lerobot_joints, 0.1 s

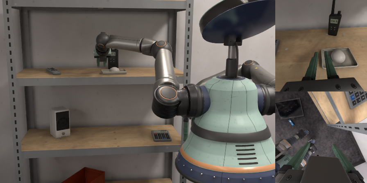R joints 106 2 -114 90 -72 67 -150, 394 36 94, 0 1 -100, 78 -62 0, 80. L joints 125 -10 101 74 106 69 -66, 627 454 427, 82 3 -56, 6 -100 2, 21. Torso joints 374. Camera -1045 480 619, 97 -13 -20, -13 -99 1
{"right_j1.pos": 106.2, "right_j2.pos": 2.0, "right_j3.pos": -114.4, "right_j4.pos": 90.5, "right_j5.pos": -72.4, "right_j6.pos": 66.8, "right_j7.pos": -150.3, "right_grip.pos": 100, "left_j1.pos": 125.1, "left_j2.pos": -9.5, "left_j3.pos": 101.5, "left_j4.pos": 73.9, "left_j5.pos": 105.5, "left_j6.pos": 68.9, "left_j7.pos": -66.1, "left_grip.pos": 26, "t1.pos": 374.3}

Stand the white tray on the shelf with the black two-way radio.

{"right_j1.pos": 106.2, "right_j2.pos": 2.0, "right_j3.pos": -114.4, "right_j4.pos": 90.5, "right_j5.pos": -72.4, "right_j6.pos": 66.8, "right_j7.pos": -150.4, "right_grip.pos": 100, "left_j1.pos": 129.7, "left_j2.pos": -9.8, "left_j3.pos": 100.3, "left_j4.pos": 74.0, "left_j5.pos": 101.2, "left_j6.pos": 71.7, "left_j7.pos": -64.3, "left_grip.pos": 76, "t1.pos": 374.1}
